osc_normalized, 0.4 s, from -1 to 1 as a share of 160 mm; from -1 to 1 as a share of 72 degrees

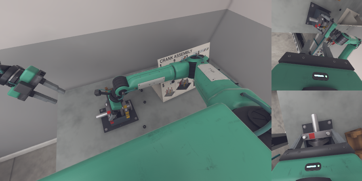R 439 12 99, 0 45 -89, 100 -1 0, 96. L 461 171 313, -27 -56 -78, 23 -82 52, 44. Base. Head -22 54. Camera 123 -26 683, 54 -22 -81, -37 -93 0

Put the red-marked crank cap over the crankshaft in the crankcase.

[-0.003, -0.006, -0.007, 0.002, -0.009, 0.000, -1.00, 0.000, 0.000, 0.000, 0.000, 0.000, 0.000, 0.20, 0.000, 0.000, 0.000, 0.000, 0.000]
